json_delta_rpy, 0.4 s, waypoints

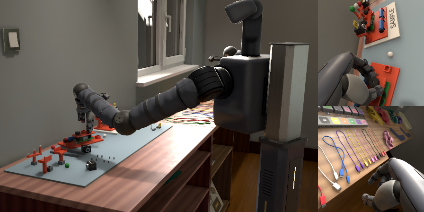R 572 -498 211, -4 -8 -100, 81 -59 1, 13, tips 15 27 124, 15 66 126, 7 44 74, -10 40 66, -22 39 60. L 680 328 72, 0 0 -100, -79 61 0, 20, tips 22 -29 124, 22 -65 126, 6 -63 124, -10 -43 56, -22 -41 51. Base. Camera -815 1218 551, 73 -65 -21, -66 -75 2

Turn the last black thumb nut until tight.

{"right": {"grip": 0.12, "thumb": {"thumb_x": -0.1, "thumb_y": -0.2, "thumb_z": 0.0}, "index": {"index_x": 0.0, "index_y": 0.2, "index_z": 0.0}, "middle": {"middle_x": -0.1, "middle_y": -0.1, "middle_z": -0.2}, "ring": {"ring_x": 0.0, "ring_y": 0.1, "ring_z": 0.0}, "little": {"little_x": 0.3, "little_y": 0.0, "little_z": 0.0}}, "left": {"position": {"x": -1.8, "y": -1.8, "z": 13.1}, "rotation": {"roll": 0.4, "pitch": 0.3, "yaw": 20.7}, "grip": 0.30, "thumb": {"thumb_x": -6.0, "thumb_y": 4.0, "thumb_z": 1.0}, "index": {"index_x": 0.3, "index_y": -4.1, "index_z": 0.0}, "middle": {"middle_x": 1.0, "middle_y": -4.8, "middle_z": 1.0}, "ring": {"ring_x": 0.1, "ring_y": 1.9, "ring_z": 7.9}, "little": {"little_x": 1.0, "little_y": 2.0, "little_z": 6.3}}}
